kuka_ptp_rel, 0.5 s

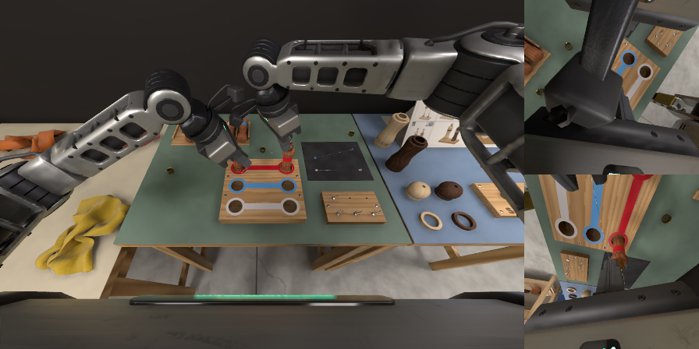R joints 90 14 -94 90 84 -101 -41, 439 -61 153, 3 -29 -96, 89 44 -10, 0. L joints 52 37 -55 122 68 -84 6, 390 44 157, 16 -45 -88, -91 -41 4, 14. Torso joints 475. Base. Head 0 55. Camera 112 0 487, 57 0 -82, 0 -100 0

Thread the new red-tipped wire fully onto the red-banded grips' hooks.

L: PTP_REL {A1 -4.10, A2 0.55, A3 -0.97, A4 -2.55, A5 -1.46, A6 5.70, A7 -5.22}
